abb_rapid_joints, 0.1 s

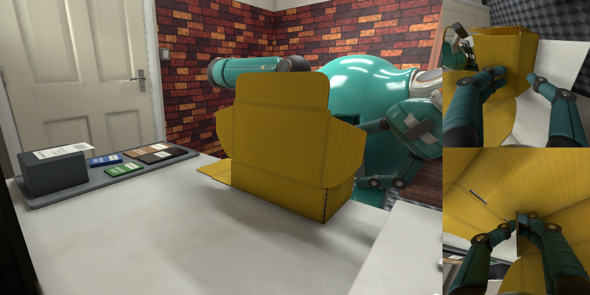R joints 128 37 -78 93 77 -97 23, 565 -1 32, 34 -18 -92, 50 87 2, 0, tips 0 -6 145, 12 8 147, -12 7 145. L joints 95 87 -50 99 129 -72 -54, 532 200 89, 2 -67 -74, -3 74 -67, 34, tips 0 27 145, 12 -24 146, -12 -24 146. Torso joints 299. Base. Camera 967 331 252, -65 -70 -30, -73 68 -2
T_ROB_R: MoveAbsJ [127.8,36.9,-78.3,92.5,77.2,-96.8,22.6], vmax, fine, tool0;
T_ROB_R: g_MoveTo 0.0;
T_ROB_R: Set_thumb [0.0,-6.1,144.5];
T_ROB_R: Set_index [11.5,7.9,147.1];
T_ROB_R: Set_middle [-11.5,7.3,145.2];
T_ROB_L: MoveAbsJ [95.2,87.2,-49.8,99.1,128.8,-71.7,-54.5], vmax, fine, tool0;
T_ROB_L: g_MoveTo 33.9;
T_ROB_L: Set_thumb [0.0,26.7,145.3];
T_ROB_L: Set_index [11.5,-24.3,145.9];
T_ROB_L: Set_middle [-11.5,-24.3,145.9];
Set_torso [299.2];
Set_base [0.0,0.0,0.0];

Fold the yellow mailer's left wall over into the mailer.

T_ROB_R: MoveAbsJ [127.5,36.7,-78.4,92.0,77.5,-96.6,22.2], vmax, fine, tool0;
T_ROB_R: Set_thumb [0.0,14.1,133.4];
T_ROB_R: Set_index [11.5,-17.9,131.2];
T_ROB_R: Set_middle [-11.5,-8.7,138.0];
T_ROB_L: MoveAbsJ [102.7,81.8,-53.5,101.0,118.2,-76.8,-43.3], vmax, fine, tool0;
T_ROB_L: g_MoveTo 30.9;
T_ROB_L: Set_thumb [0.0,23.7,145.3];
T_ROB_L: Set_index [11.5,-22.3,146.9];
T_ROB_L: Set_middle [-11.5,-22.3,146.9];
